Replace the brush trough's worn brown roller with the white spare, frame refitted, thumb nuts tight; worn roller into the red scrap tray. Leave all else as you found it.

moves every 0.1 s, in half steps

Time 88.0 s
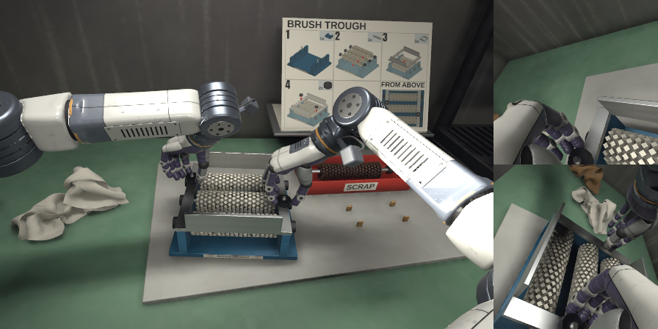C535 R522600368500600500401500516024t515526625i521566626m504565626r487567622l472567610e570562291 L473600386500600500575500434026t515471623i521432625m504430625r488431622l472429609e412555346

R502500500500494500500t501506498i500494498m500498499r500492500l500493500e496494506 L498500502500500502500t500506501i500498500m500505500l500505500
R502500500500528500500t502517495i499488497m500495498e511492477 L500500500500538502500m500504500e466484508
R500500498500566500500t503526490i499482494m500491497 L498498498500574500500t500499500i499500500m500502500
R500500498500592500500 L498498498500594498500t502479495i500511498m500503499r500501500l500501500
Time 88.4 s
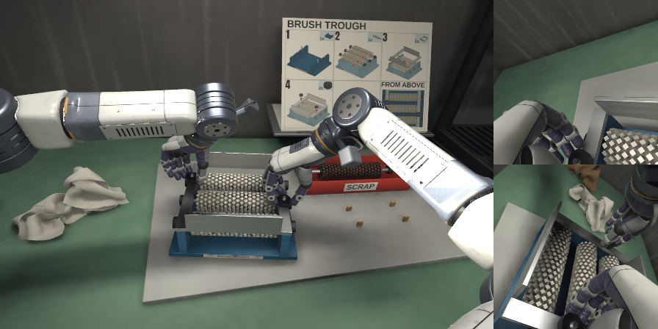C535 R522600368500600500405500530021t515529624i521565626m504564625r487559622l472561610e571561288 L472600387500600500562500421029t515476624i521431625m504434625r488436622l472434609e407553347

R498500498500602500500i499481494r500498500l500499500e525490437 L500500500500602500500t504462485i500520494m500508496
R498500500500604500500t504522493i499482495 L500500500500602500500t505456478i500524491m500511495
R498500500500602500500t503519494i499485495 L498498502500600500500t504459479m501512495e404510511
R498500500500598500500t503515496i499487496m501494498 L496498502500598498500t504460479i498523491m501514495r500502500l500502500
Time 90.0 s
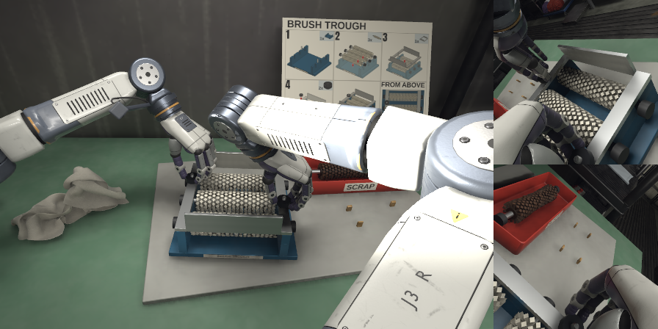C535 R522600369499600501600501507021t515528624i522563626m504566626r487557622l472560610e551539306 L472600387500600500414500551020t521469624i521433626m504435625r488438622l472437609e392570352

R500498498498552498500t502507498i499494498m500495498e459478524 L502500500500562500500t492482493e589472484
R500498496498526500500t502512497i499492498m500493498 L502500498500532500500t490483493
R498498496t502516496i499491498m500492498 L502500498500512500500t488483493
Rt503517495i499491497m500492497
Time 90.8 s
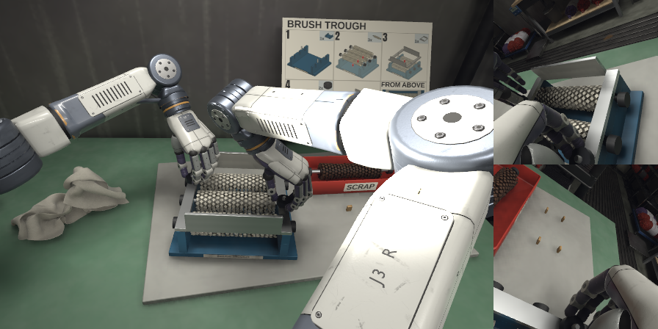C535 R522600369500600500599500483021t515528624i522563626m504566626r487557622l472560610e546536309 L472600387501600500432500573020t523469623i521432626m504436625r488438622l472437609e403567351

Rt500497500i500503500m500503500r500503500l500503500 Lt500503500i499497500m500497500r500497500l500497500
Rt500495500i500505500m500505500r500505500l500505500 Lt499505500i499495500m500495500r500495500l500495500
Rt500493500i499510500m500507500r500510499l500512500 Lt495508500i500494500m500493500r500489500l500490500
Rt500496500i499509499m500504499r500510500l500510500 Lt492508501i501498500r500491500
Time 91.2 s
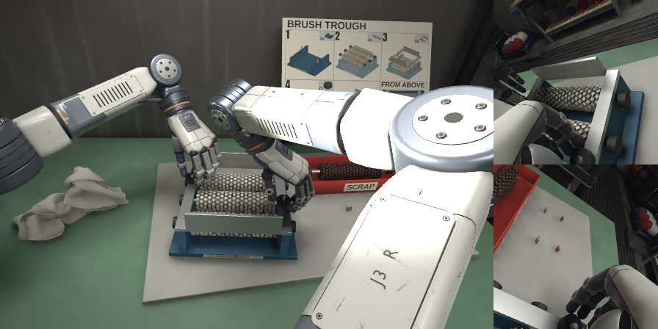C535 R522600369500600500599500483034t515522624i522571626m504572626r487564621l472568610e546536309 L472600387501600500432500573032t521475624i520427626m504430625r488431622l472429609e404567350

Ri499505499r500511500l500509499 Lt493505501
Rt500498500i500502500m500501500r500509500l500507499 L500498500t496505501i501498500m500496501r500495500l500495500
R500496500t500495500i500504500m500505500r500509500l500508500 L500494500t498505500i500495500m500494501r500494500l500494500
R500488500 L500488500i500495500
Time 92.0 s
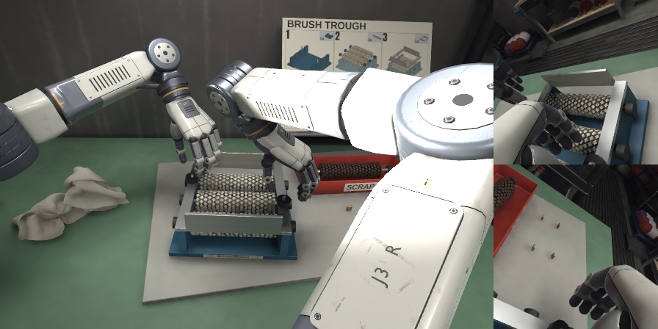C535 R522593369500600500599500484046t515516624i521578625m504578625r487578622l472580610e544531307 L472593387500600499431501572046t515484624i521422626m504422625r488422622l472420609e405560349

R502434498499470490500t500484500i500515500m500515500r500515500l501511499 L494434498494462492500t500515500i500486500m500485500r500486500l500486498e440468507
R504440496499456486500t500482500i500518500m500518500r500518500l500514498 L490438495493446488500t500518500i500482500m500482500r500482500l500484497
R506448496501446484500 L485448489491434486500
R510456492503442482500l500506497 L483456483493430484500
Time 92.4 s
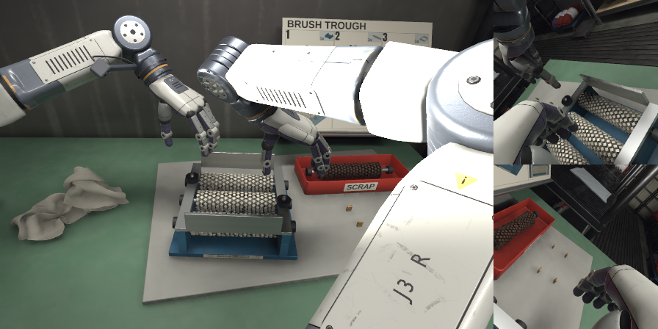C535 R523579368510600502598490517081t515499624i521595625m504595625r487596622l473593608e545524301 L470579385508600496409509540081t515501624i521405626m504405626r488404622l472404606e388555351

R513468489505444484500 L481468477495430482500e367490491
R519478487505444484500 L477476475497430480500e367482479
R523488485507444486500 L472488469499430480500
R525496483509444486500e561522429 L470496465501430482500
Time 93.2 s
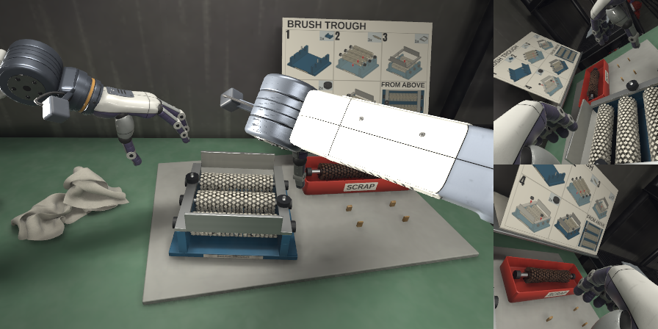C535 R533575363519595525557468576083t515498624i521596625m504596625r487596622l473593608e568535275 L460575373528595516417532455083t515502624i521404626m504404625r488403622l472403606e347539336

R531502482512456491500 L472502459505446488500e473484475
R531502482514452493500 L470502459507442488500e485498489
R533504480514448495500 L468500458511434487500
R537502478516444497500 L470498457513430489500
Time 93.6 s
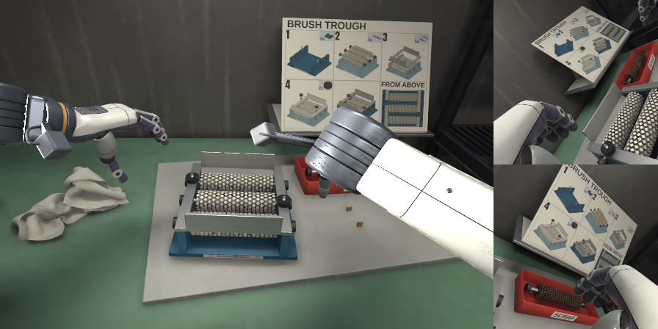C535 R539575360513591539528459587083t515498624i521596625m504596625r487596622l473593608e578553258 L453575365526591533444542428083t515502624i521404626m504404625r488403622l472403606e343536333

R537500480518444497500 L476498459514430491500
R531500486516454497500 L480498469514442493500
R522500493512468499500 L487500481510458498500e564460505
R510500498506482500500 L490500491506476500500
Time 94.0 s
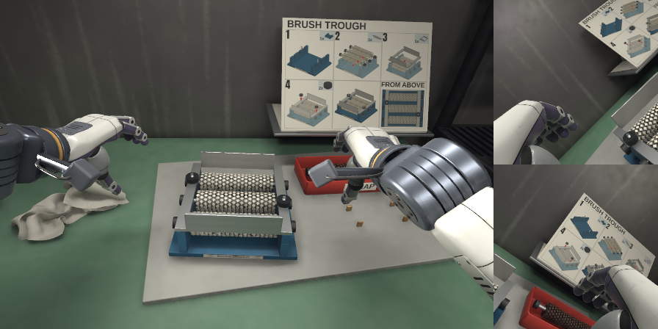C535 R544575357501587550502450587083t515498624i521596625m504596625r487596622l473593608e580572244 L449575360516587548474550417083t515502624i521404626m504404625r488403622l472403606e354529334

hold
R500500498500498500500
hold
hold
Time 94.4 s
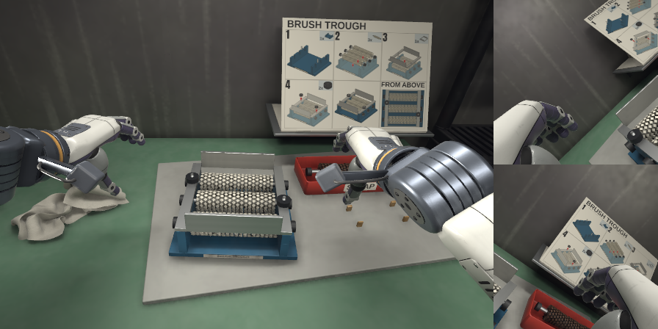C535 R544575357500587550500450587083t515498624i521596625m504596625r487596622l473593608e580574242 L449575360515586548476551417083t515502624i521404626m504404625r488403622l472403606e356527334

hold
L500500500500498500500
R498502500
hold
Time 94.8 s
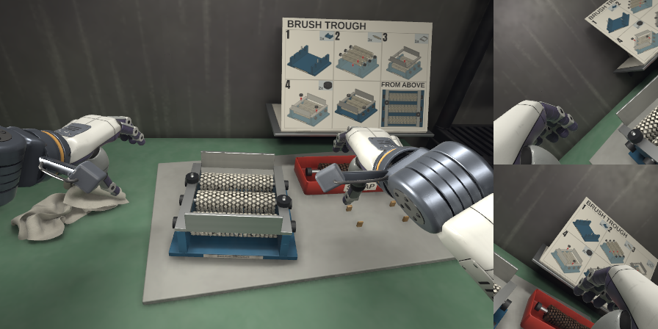C535 R544575357500587550500450587083t515498624i521596625m504596625r487596622l473593608e580574242 L449575360514586549476551417083t515502624i521404626m504404625r488403622l472403606e357527334

hold
hold
hold
hold
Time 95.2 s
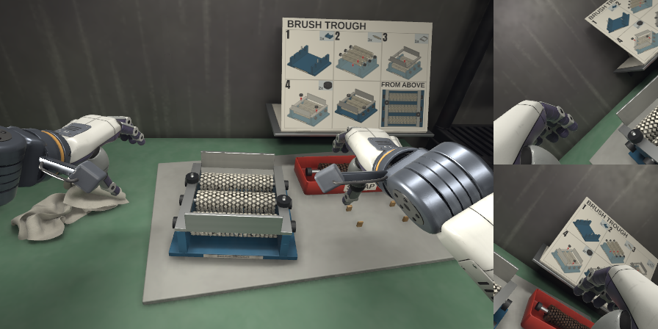C535 R544575357500587550500450587083t515498624i521596625m504596625r487596622l473593608e580574242 L449575360514586549476551417083t515502624i521404626m504404625r488403622l472403606e357527334

hold
hold
hold
hold
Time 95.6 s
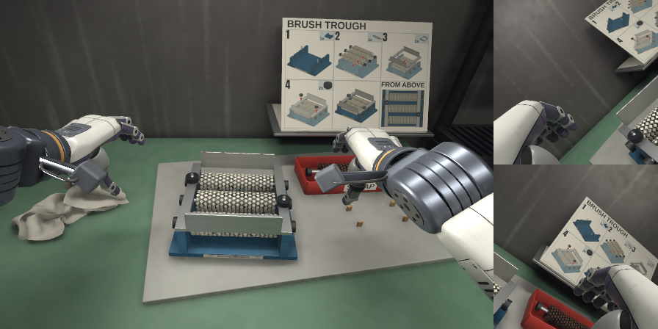C535 R544575357500587550500450587083t515498624i521596625m504596625r487596622l473593608e580574242 L449575360514586549476551417083t515502624i521404626m504404625r488403622l472403606e357527334

done
